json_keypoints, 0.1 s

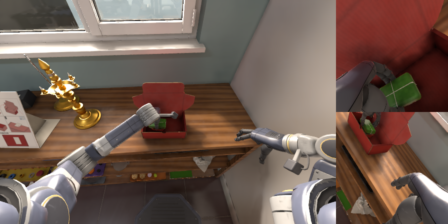R 316 -330 153, 0 0 -100, 87 50 0, 96, tips 15 -9 124, 23 103 125, 7 104 125, -10 40 66, -21 39 60. L 512 61 62, 0 0 -100, -100 -1 0, 53, tips 15 -12 124, 24 -80 125, 7 -81 125, -10 -43 55, -22 -42 51. Base. Head 0 50. Camera 111 -1 631, 64 0 -77, 0 -100 0
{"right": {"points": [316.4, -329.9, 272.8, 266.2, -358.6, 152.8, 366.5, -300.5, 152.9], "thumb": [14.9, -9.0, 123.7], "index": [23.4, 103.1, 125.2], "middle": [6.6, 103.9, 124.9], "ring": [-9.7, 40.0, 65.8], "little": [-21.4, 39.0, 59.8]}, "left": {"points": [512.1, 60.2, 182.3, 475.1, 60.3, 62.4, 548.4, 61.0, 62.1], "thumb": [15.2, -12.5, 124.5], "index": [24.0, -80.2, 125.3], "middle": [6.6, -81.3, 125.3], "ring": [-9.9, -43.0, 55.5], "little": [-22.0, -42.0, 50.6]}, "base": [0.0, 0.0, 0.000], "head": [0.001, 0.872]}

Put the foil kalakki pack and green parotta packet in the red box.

{"right": {"points": [315.7, -329.9, 273.1, 265.5, -358.6, 153.0, 365.9, -300.5, 153.2], "thumb": [15.3, -9.3, 124.2], "index": [23.5, 103.1, 125.0], "ring": [-9.7, 40.0, 66.0], "little": [-21.2, 39.2, 59.1]}, "left": {"points": [511.6, 60.3, 171.3, 482.7, 60.1, 51.2, 541.1, 60.6, 51.3], "thumb": [16.2, -28.3, 122.5], "index": [22.8, -73.5, 125.0], "middle": [6.4, -73.7, 124.0], "ring": [-10.0, -43.2, 55.2], "little": [-21.3, -41.1, 51.4]}, "base": [0.0, -0.1, 0.000]}
